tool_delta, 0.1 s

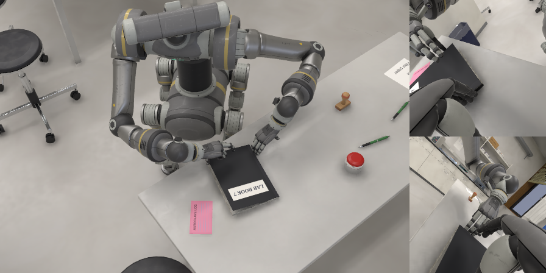R 7 1348 962, 37 92 15, 85 -40 34, 81, tips 13 -15 102, 20 89 104, 5 90 105, -9 33 56, -18 33 50. L 179 1383 1037, 16 98 6, 91 -17 37, 81, tips 13 10 103, 18 -89 104, 3 -87 106, -10 -89 103, -24 -88 86. Camera 1405, -3 79 61, 100 4 0

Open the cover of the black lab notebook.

R500515477482500500496t499511504m500500500r500500500l500500500 L500499499500500500500m500494499r500498499
